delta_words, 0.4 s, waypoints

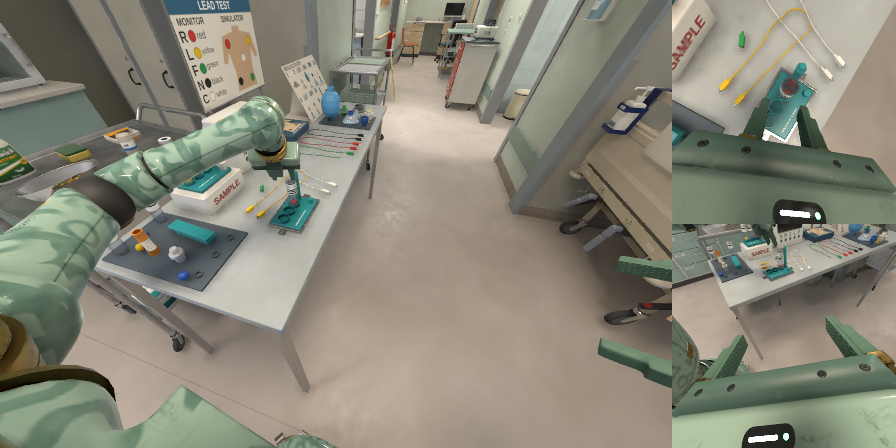R 318 235 113, -61 44 66, 66 -17 73, 110. L -144 335 533, -3 86 51, 100 1 4, 39. Base. Camera 492, 0 70 71, 100 0 0

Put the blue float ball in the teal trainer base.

R right 0 tipaway 0 L left 40 down 21 near 91 cw 9 B500500500
